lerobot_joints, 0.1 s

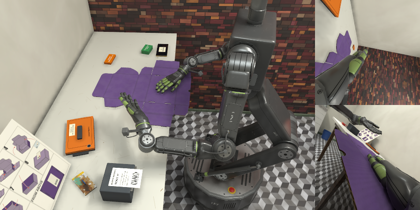R joints 8 32 -42 107 65 -31 -40, 378 -5 745, 21 43 -88, 40 78 48, 30, tips 55 104 74, 26 144 97, 5 154 101, -17 145 97, -40 123 85. L joints -4 36 18 90 142 -70 49, 419 323 1017, 0 -74 67, -86 34 38, 30, tips 55 -104 75, 27 -143 97, 5 -153 102, -17 -145 98, -40 -123 85. Torso joints 394. Base. Camera 54 1082 1711, 26 -69 -68, -94 -33 -2
{"right_j1.pos": 7.8, "right_j2.pos": 31.8, "right_j3.pos": -41.8, "right_j4.pos": 106.9, "right_j5.pos": 65.0, "right_j6.pos": -31.2, "right_j7.pos": -39.6, "right_grip.pos": 31, "right_thumb_x.pos": 54.9, "right_thumb_y.pos": 104.1, "right_thumb_z.pos": 74.2, "right_index_x.pos": 26.3, "right_index_y.pos": 143.6, "right_index_z.pos": 96.6, "right_middle_x.pos": 4.8, "right_middle_y.pos": 153.6, "right_middle_z.pos": 101.5, "right_ring_x.pos": -17.4, "right_ring_y.pos": 144.9, "right_ring_z.pos": 96.7, "right_little_x.pos": -39.8, "right_little_y.pos": 122.9, "right_little_z.pos": 85.1, "left_j1.pos": -4.0, "left_j2.pos": 36.0, "left_j3.pos": 18.1, "left_j4.pos": 90.5, "left_j5.pos": 141.8, "left_j6.pos": -70.4, "left_j7.pos": 49.4, "left_grip.pos": 31, "left_thumb_x.pos": 55.2, "left_thumb_y.pos": -103.7, "left_thumb_z.pos": 74.6, "left_index_x.pos": 26.6, "left_index_y.pos": -143.4, "left_index_z.pos": 96.7, "left_middle_x.pos": 4.7, "left_middle_y.pos": -153.5, "left_middle_z.pos": 102.3, "left_ring_x.pos": -17.4, "left_ring_y.pos": -145.0, "left_ring_z.pos": 97.5, "left_little_x.pos": -39.8, "left_little_y.pos": -123.3, "left_little_z.pos": 84.7, "t1.pos": 394.3, "forward.pos": 0.0, "left.pos": 0.0, "turn_left.pos": 0.0}

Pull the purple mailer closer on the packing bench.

{"right_j1.pos": 7.4, "right_j2.pos": 32.0, "right_j3.pos": -42.3, "right_j4.pos": 106.3, "right_j5.pos": 65.9, "right_j6.pos": -30.2, "right_j7.pos": -41.4, "right_grip.pos": 31, "right_thumb_x.pos": 56.9, "right_thumb_y.pos": 103.1, "right_thumb_z.pos": 74.2, "right_index_x.pos": 26.3, "right_index_y.pos": 143.4, "right_index_z.pos": 96.9, "right_middle_x.pos": 4.0, "right_middle_y.pos": 152.9, "right_middle_z.pos": 102.2, "right_ring_x.pos": -17.4, "right_ring_y.pos": 143.8, "right_ring_z.pos": 98.7, "right_little_x.pos": -39.9, "right_little_y.pos": 122.3, "right_little_z.pos": 85.8, "left_j1.pos": -4.0, "left_j2.pos": 36.0, "left_j3.pos": 18.1, "left_j4.pos": 90.5, "left_j5.pos": 141.8, "left_j6.pos": -70.4, "left_j7.pos": 49.4, "left_grip.pos": 31, "left_thumb_x.pos": 55.2, "left_thumb_y.pos": -103.7, "left_thumb_z.pos": 74.6, "left_index_x.pos": 26.5, "left_index_y.pos": -143.5, "left_index_z.pos": 96.5, "left_middle_x.pos": 4.8, "left_middle_y.pos": -153.6, "left_middle_z.pos": 102.2, "left_ring_x.pos": -17.3, "left_ring_y.pos": -145.2, "left_ring_z.pos": 97.4, "left_little_x.pos": -39.8, "left_little_y.pos": -123.3, "left_little_z.pos": 84.7, "t1.pos": 394.1, "forward.pos": -0.1, "left.pos": 0.1, "turn_left.pos": 0.0}
